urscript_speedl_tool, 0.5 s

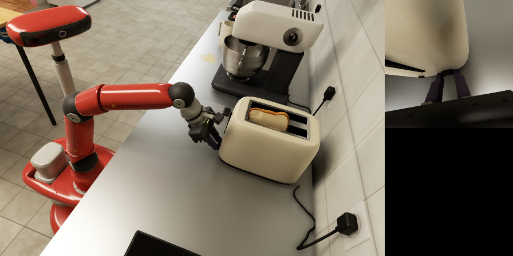R 148 599 513, 60 80 -6, -31 16 -94, 23. Camera 1538, 8 72 69, 99 -11 0

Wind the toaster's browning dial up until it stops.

speedl(in_tool([-0.002, 0.003, 0.003, 0.93, -0.02, 0.67]), a=5)
rq_move(212)
